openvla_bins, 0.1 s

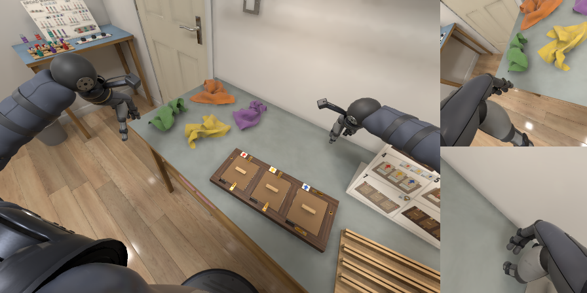R 431 -34 689, 0 66 75, 58 -61 54, 20, tips 15 29 124, 24 65 126, 6 64 126, -10 40 66, -21 39 60. L -280 -65 568, 1 77 64, 6 64 -77, 96, tips 15 12 123, 21 -106 124, 4 -106 125, -13 -107 122, -28 -104 102. Base. Camera 611, 0 -66 -75

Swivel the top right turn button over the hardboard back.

128 128 128 128 128 128 54 128 128 128 128 128 128 128 128 128 128 128 128 128 128 128 128 128 128 128 128 128 255 128 128 128 128 128 128 128 128 128 128 128 128 128 128 128 125 128 129
